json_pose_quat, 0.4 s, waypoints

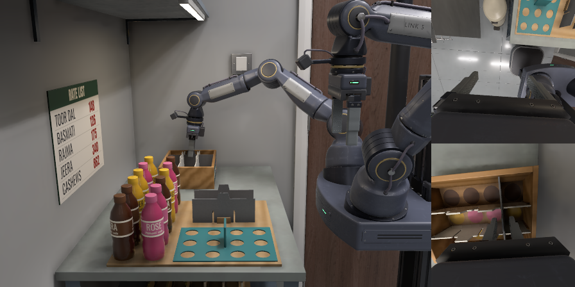R 623 -422 89, 14 1 -99, 1 -100 -1, 26. L 218 381 336, 0 0 -100, 0 -100 0, 110. Base. Camera 438 1218 510, 5 -97 -23, -100 -5 -2
{"right": {"position": [0.623, -0.422, 0.089], "rotation": [0.004, -0.997, -0.006, -0.070], "gripper": 0.026}, "left": {"position": [0.218, 0.381, 0.336], "rotation": [0.000, -1.000, 0.000, 0.001], "gripper": 0.110}, "base": [0.000, 0.000, 0.000]}

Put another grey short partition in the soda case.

{"right": {"position": [0.621, -0.414, 0.125]}, "left": {"rotation": [0.000, -1.000, 0.000, 0.000]}}
